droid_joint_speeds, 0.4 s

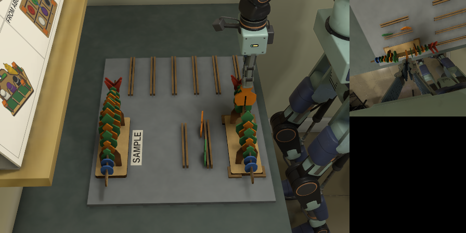R joints -49 17 -21 113 8 53 28, 391 213 242, -3 -1 -100, -8 -100 1, 3. Torso joints 403. Base. Camera 672 1150 1097, -6 -69 -72, -99 10 -1

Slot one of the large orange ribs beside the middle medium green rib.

[0.02, 0.02, 0.01, 0.05, 0.03, -0.09, -0.04, 1.00, 0.000, 0.000, 0.000, 0.000]
